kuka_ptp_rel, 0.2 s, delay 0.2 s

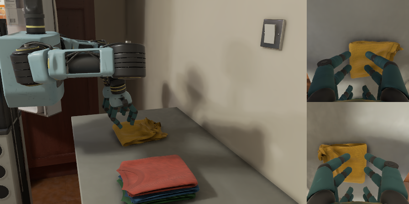R joints 97 25 -107 123 -102 74 92, 354 -19 875, 16 5 -99, -97 -15 -17, 31, tips 19 -24 130, 19 23 130, -19 23 130, -19 -23 130. L joints 81 43 -95 136 -112 88 103, 336 97 874, 17 0 -99, 97 16 17, 32, tips 19 24 131, 19 -23 131, -19 -23 130, -19 24 130. Torso joints 661. Base. Camera 233 -1050 1292, 22 93 -30, 98 -22 2

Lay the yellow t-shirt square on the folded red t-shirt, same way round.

R: PTP_REL {A1 -1.21, A2 -0.20, A3 -1.16, A4 -0.34, A5 -1.32, A6 -1.08, A7 0.32}
R: GRIP(32.6)
R: SET_thumb({thumb_x 0.0, thumb_y -2.0, thumb_z 0.9})
R: SET_index({index_x 0.0, index_y 5.9, index_z 0.6})
R: SET_middle({middle_x 0.0, middle_y 4.6, middle_z 0.6})
R: SET_ring({ring_x 0.0, ring_y -5.4, ring_z 0.6})
L: PTP_REL {A1 -1.21, A2 -0.32, A3 -1.27, A4 -0.23, A5 -2.12, A6 -0.66, A7 0.56}
L: GRIP(31.8)
L: SET_thumb({thumb_x 0.0, thumb_y 3.0, thumb_z 1.9})
L: SET_index({index_x 0.0, index_y -5.5, index_z 2.0})
L: SET_middle({middle_x 0.0, middle_y -5.7, middle_z 2.0})
L: SET_ring({ring_x 0.0, ring_y 4.6, ring_z 2.0})
